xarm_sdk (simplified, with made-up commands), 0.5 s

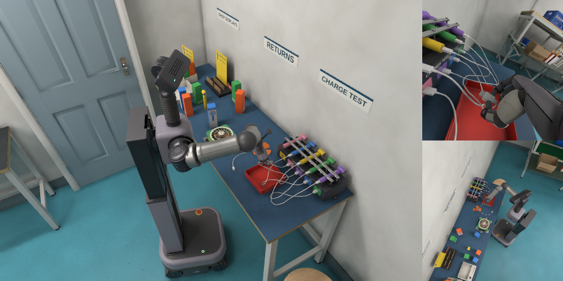R 494 -40 103, 36 -2 -93, -3 -100 1, 5, tips 15 26 91, 15 50 92, 6 38 53, -8 36 47. Base. Camera 165 -1030 1260, 3 73 -69, 99 -12 -9
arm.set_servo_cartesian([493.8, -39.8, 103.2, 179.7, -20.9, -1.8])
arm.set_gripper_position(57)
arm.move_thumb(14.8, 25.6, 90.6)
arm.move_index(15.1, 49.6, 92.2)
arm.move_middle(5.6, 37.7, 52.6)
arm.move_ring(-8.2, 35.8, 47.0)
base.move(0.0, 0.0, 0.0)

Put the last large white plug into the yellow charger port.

arm.set_servo_cartesian([536.6, 26.8, 70.3, 179.9, -21.3, 18.4])
arm.set_gripper_position(0)
arm.move_thumb(15.7, 37.5, 85.2)
arm.move_index(17.2, 38.2, 85.7)
arm.move_middle(5.6, 37.6, 53.0)
arm.move_ring(-8.2, 35.9, 46.9)
